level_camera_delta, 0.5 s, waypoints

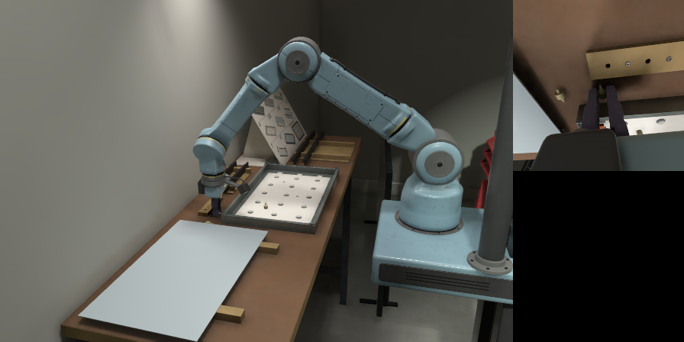R -132 566 1190, 0 100 2, 20 -2 98, 11. Base. Camera 583, -1 35 94, 100 3 0

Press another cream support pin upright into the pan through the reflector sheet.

R551459530499523500498 B500500500
